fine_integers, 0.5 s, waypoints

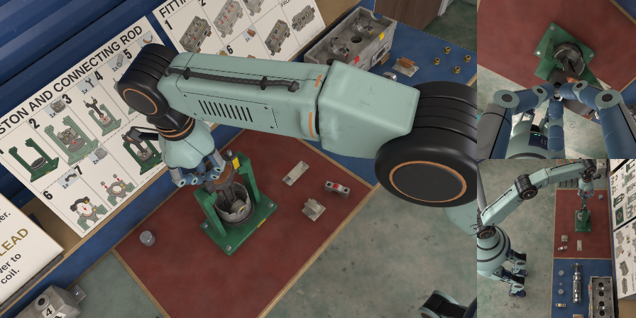R 568 223 264, 0 -1 -100, 4 -100 1, 8, tips 0 -11 146, 11 7 145, -11 5 146. Base. Camera 188 358 863, 48 -28 -83, -70 -70 -17
56795,22274,26403,31289,667,-48,788,0,-1117,14625,1092,667,14518,-1055,540,14574,0,0,0

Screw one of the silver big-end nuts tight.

56821,22203,27015,31284,671,-44,967,0,-1334,14631,1303,777,14532,-1286,652,14588,1,-2,-1
